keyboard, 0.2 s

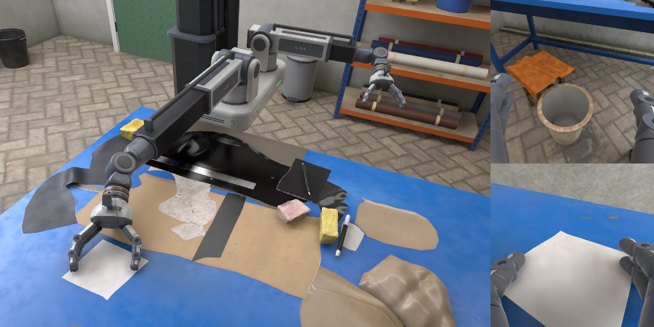R -263 675 500, 6 29 -95, -99 -8 -9, 105, tips 0 -62 145, 12 59 146, -12 62 146. L 582 683 1305, -8 39 -92, -100 1 9, 126, tips 0 75 145, 12 -74 147, -12 -74 147. Camera 690, 3 61 79, 100 -6 0

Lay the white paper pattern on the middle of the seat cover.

R> x22 thumb 0 2 0 index 0 -5 0 middle 0 -5 0
